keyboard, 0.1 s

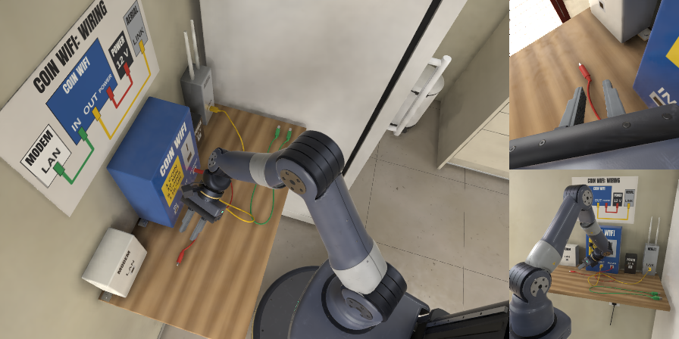R -145 939 324, -44 67 -60, -81 -1 59, 28. Camera 988, 3 87 49, 100 -4 0

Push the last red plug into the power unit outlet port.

> f1
